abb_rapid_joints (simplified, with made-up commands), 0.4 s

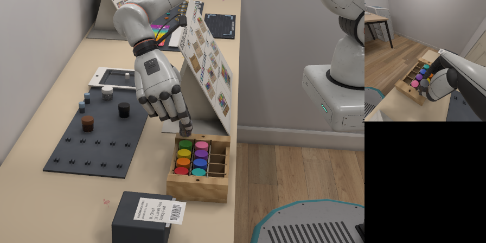R joints -7 46 73 13 98 -117, 596 223 117, -42 4 -91, 5 100 2, 14, tips 22 42 176, 22 90 178, 10 64 89, -15 61 79, -31 60 72. Torso joints 523. Base. Camera 801 1549 859, -13 -86 -49, -99 13 2
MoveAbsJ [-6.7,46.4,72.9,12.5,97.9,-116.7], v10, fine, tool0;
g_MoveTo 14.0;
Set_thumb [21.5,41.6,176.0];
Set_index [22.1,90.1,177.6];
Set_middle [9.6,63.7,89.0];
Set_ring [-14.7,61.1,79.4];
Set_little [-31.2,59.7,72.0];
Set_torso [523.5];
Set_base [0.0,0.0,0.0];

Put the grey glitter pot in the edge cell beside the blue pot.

MoveAbsJ [-16.0,44.3,75.8,14.3,96.4,-116.0], v300, fine, tool0;
g_MoveTo 0.0;
Set_thumb [23.1,53.4,173.1];
Set_index [23.6,78.8,174.5];
Set_middle [9.6,63.0,88.8];
Set_ring [-15.1,61.6,79.0];
Set_little [-30.2,58.9,72.8];
Set_base [0.0,-0.2,0.0];
